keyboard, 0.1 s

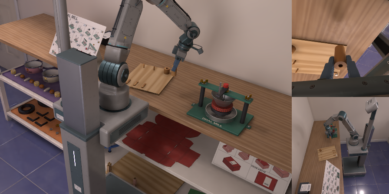R 179 761 1508, -30 95 4, -15 0 -99, 26. Base. Camera 929, 2 53 85, 100 -4 0

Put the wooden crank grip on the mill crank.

> d14 r9 s16 x10
